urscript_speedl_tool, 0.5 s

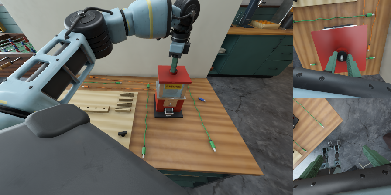R 393 115 18, -1 100 0, 85 1 -53, 110. L 128 259 455, 0 100 0, 36 0 93, 27. Base. Head 32 45. Camera 520, 0 71 70, 100 0 0

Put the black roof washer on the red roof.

speedl(in_tool([0.000, 0.000, 0.000, 0.00, 0.00, 0.00]), a=5) # right
rq_move(0) # right
speedl(in_tool([0.000, 0.000, -0.004, 0.00, 0.00, 0.00]), a=5) # left
rq_move(160) # left
set_base([0.000, 0.000, 0.000])
set_head([0.00, 0.00])
